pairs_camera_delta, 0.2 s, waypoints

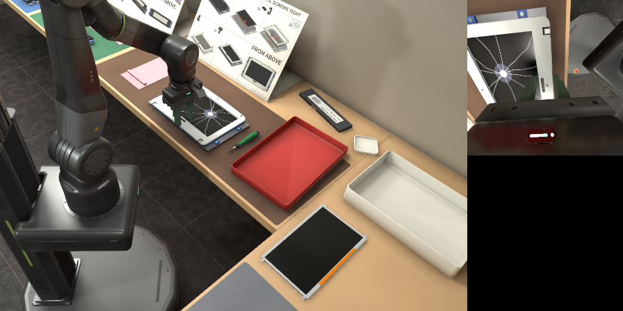R -148 -112 1276, -5 69 73, -73 47 -50, 35. Base. Camera 900, 5 -69 -72

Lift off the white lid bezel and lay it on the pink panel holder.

position x=+0 y=+8 z=+9 | base forward=+0 left=+0 turn_left=+0.0
